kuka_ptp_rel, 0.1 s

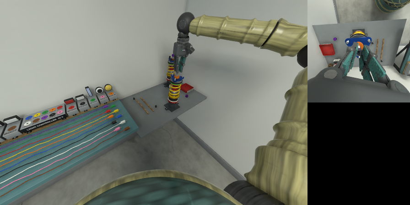R joints 130 50 65 98 115 93 -140, 729 -292 1063, 1 0 -100, -7 100 0, 15. Torso joints 487. Base. Camera 131 -16 1343, 73 -14 -67, -19 -98 0

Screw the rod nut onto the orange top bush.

PTP_REL {A1 0.06, A2 0.05, A3 0.02, A4 0.10, A5 0.00, A6 0.02, A7 0.06}
GRIP(6.6)
